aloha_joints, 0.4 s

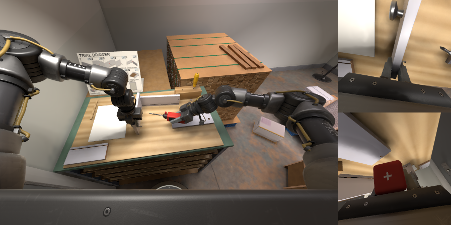R joints 73 34 -92 106 -37 0 -99, 495 -27 982, 5 74 -67, -96 23 18, 42. L joints 102 25 -120 115 -63 0 0, 460 191 975, -1 0 -100, 6 -100 0, 16. Torso joints 825. Base. Head 0 52. Camera 125 -1 1514, 61 0 -79, 0 -100 0
[1.776, 0.437, -2.099, 2.005, -1.095, -0.004, 0.008, 0.14, 1.274, 0.600, -1.611, 1.844, -0.637, 0.003, -1.721, 0.38, 0.825, 0.000, 0.000, 0.000, 0.000, 0.909]

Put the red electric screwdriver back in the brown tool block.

[1.775, 0.438, -2.099, 2.006, -1.093, -0.005, 0.006, 0.00, 1.393, 0.572, -1.520, 1.831, -0.817, -0.056, -0.988, 0.29, 0.825, 0.000, 0.000, 0.000, 0.000, 0.909]
